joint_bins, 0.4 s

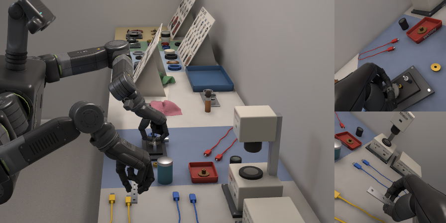R joints 119 99 -87 119 -96 76 -158, 405 -455 127, 0 0 -100, 100 -3 0, 10, tips 15 34 124, 23 59 125, 6 59 125, -10 38 58, -22 41 51. L joints 106 21 -96 113 57 -85 94, 489 0 32, 0 0 -100, -100 2 0, 1, tips 18 -34 107, 19 -54 109, 7 -45 63, -10 -43 56, -22 -42 51. Torso joints 174. Base. Camera 381 -1491 733, 9 93 -37, 99 -10 0

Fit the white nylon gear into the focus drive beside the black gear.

128 128 128 128 128 128 128 0 128 128 128 128 128 128 128 128 128 128 128 128 128 128 128 127 129 128 128 127 129 127 1 128 131 129 127 125 130 128 128 128 128 128 128 128 128 128 128 128 128 128
